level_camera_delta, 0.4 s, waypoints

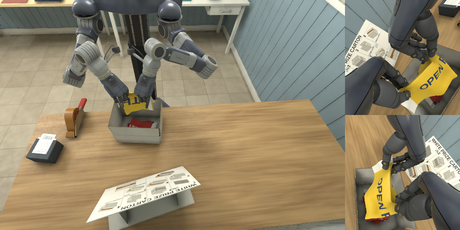R -207 620 499, 0 98 17, 75 11 -65, 0, tips 15 38 125, 21 52 126, 4 50 127, -13 47 122, -28 49 109. L -117 621 499, 0 98 17, 44 -16 88, 1, tips 15 -35 125, 21 -51 126, 5 -51 126, -13 -47 122, -28 -90 109. Base. Camera 1745, 3 84 54, 100 -3 0

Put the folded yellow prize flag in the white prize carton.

R492652531524500499500t502519493i499490496m501493496r500501500l500501500 L492652530524500500499t501484494i499511496m500504498r500500500l500500500 B500500500
